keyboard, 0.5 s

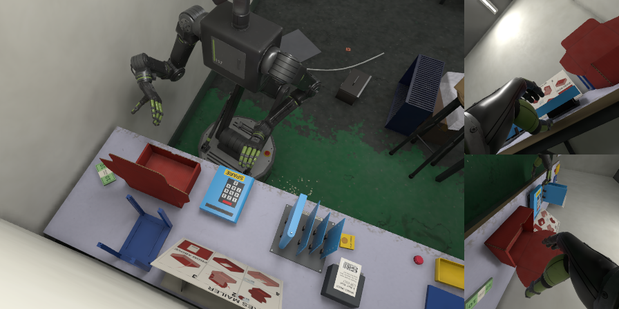R -343 1082 728, -41 48 -78, 89 0 -46, 96, tips 15 -12 123, 21 106 124, 4 106 125, -13 107 122, -28 104 102. L 59 1237 591, -35 37 -86, 13 93 35, 52, tips 15 -13 125, 21 -80 125, 4 -81 125, -12 -81 122, -27 -83 110. Base. Camera 1280, 1 89 46, 100 -1 0

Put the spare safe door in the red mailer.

R> a1 w1 L> a8 r4 s17 e1 x1
